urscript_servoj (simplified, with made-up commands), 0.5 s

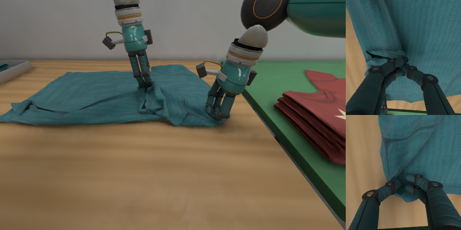R joints 61 43 -59 95 70 -83 61, 455 -117 17, 1 13 -99, 100 -3 1, 5, tips 0 -12 144, 12 12 146, -12 9 144. L joints 77 30 -61 62 -101 86 45, 556 84 68, -3 -12 -99, 100 0 -3, 0, tips 0 5 146, 12 -6 147, -12 -5 147. Torso joints 486. Base. Head 0 42. Camera 191 0 250, 74 0 -67, 0 -100 0
right: servoj([1.0633, 0.7487, -1.0316, 1.6608, 1.2294, -1.4401, 1.0693])
right: rq_move(245)
right: set_thumb([0.000, -0.012, 0.144])
right: set_index([0.012, 0.012, 0.146])
right: set_middle([-0.012, 0.009, 0.144])
left: servoj([1.3444, 0.5254, -1.0642, 1.0879, -1.7577, 1.4947, 0.7801])
left: rq_move(255)
left: set_thumb([0.000, 0.005, 0.146])
left: set_index([0.012, -0.006, 0.147])
left: set_middle([-0.012, -0.005, 0.147])
set_torso([0.486])
set_base([0.000, 0.000, 0.0000])
set_head([0.0017, 0.7325])

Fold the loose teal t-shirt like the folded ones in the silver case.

right: servoj([1.0585, 0.7463, -1.0348, 1.6561, 1.2288, -1.4357, 1.0659])
right: rq_move(237)
right: set_thumb([0.000, -0.014, 0.145])
right: set_index([0.012, 0.012, 0.147])
right: set_middle([-0.012, 0.012, 0.147])
left: servoj([1.3290, 0.4930, -1.0778, 1.0221, -1.7663, 1.4627, 0.7419])
left: set_thumb([0.000, -0.027, 0.124])
left: set_index([0.012, 0.018, 0.132])
left: set_middle([-0.012, 0.020, 0.132])
set_base([0.000, 0.000, 0.0001])
